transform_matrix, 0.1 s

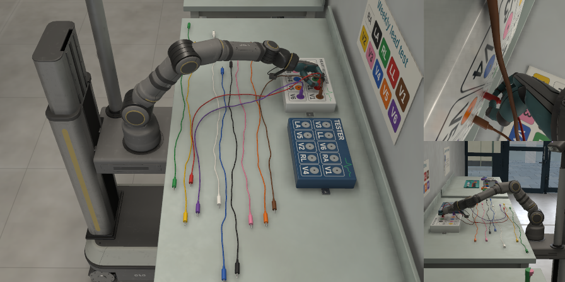R 687 82 911, 56 -68 -47, 79 62 3, 0, tips 13 30 89, 15 48 91, 6 38 53. Base. Camera 333 -1155 1917, -1 69 -72, 100 1 -1
matrix: -0.274 0.785 0.556 0.687 0.385 0.619 -0.685 0.082 -0.881 0.026 -0.472 0.911; gripper: 0.000; thumb: 0.013 0.030 0.089; index: 0.015 0.048 0.091; middle: 0.006 0.038 0.053
base: 0.000 0.000 0.000

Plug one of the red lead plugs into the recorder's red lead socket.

matrix: -0.277 0.785 0.554 0.687 0.382 0.619 -0.686 0.083 -0.882 0.022 -0.472 0.912; thumb: 0.012 0.030 0.089; index: 0.015 0.047 0.091
